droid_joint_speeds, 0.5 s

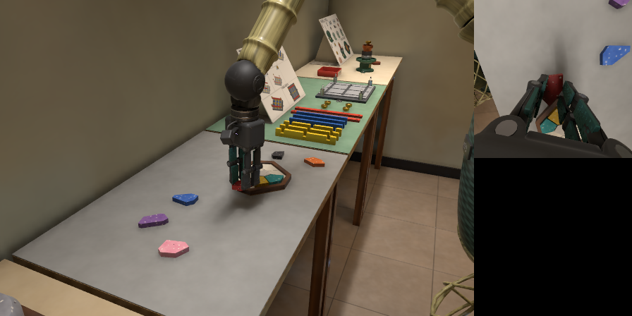R joints 131 15 34 116 -59 -40 5, 635 -48 77, 0 1 -100, 87 -48 0, 29. Torso joints 623. Camera 357 755 517, 32 -85 -42, -94 -34 -1

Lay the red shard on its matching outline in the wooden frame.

[-0.14, 0.48, 0.01, -0.13, -0.27, -0.27, -1.53, 0.78, -0.001]
